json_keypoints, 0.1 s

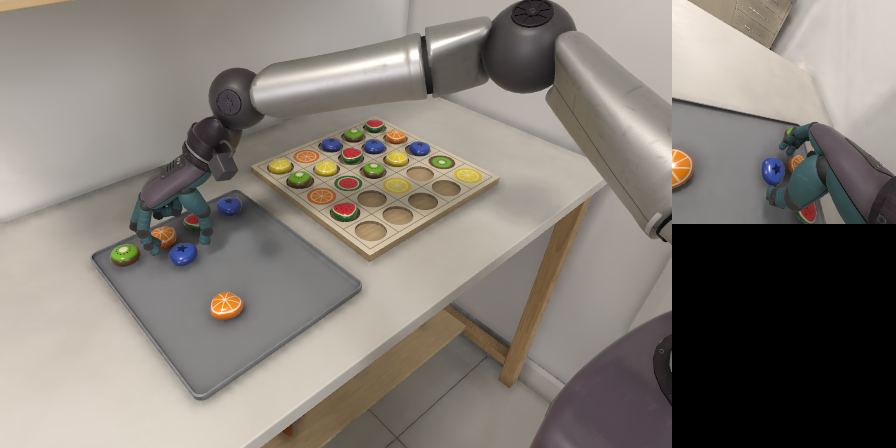R 635 335 792, 0 1 -100, 34 94 1, 56, tips 14 11 125, 23 82 126, 6 82 126, -10 40 66, -22 39 60. Camera 53 424 1256, 66 -41 -62, -53 -85 0
{"arm": {"points": [634.8, 334.2, 911.7, 621.9, 299.3, 791.5, 648.0, 370.3, 791.9], "thumb": [14.5, 11.5, 124.6], "index": [23.4, 82.5, 125.9], "middle": [6.1, 81.9, 125.8], "ring": [-9.6, 40.4, 65.5], "little": [-21.6, 38.9, 59.6]}}

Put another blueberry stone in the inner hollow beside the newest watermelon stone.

{"arm": {"points": [634.8, 335.2, 890.4, 621.9, 300.4, 770.2, 648.0, 371.4, 770.7], "thumb": [14.5, 11.6, 124.6], "middle": [6.1, 81.7, 125.8], "ring": [-9.6, 40.1, 64.8], "little": [-21.4, 38.9, 59.8]}}
